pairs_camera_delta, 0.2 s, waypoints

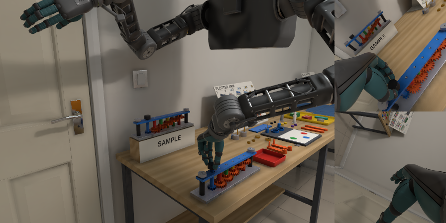R -323 -228 627, -86 40 32, -16 37 -91, 96, tips 15 -12 123, 21 106 124, 4 106 125, -13 107 122. L 146 169 766, 2 97 23, 35 21 -91, 23, tips 16 -26 124, 24 -65 126, 7 -63 125, -10 -43 56. Base. Camera 451, -2 -97 -23

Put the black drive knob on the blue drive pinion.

R: position x=+0 y=+0 z=+0 | L: position x=-1 y=+2 z=-4 rotation rx=+0.0 ry=+0.0 rz=+0.1 grip=-15 thumb thumb_x=+0 thumb_y=-9 thumb_z=-2 index index_x=-1 index_y=+5 index_z=-1 middle middle_x=+0 middle_y=+2 middle_z=+0 ring ring_x=+0 ring_y=+1 ring_z=+1 | base forward=+0 left=+0 turn_left=+0.0
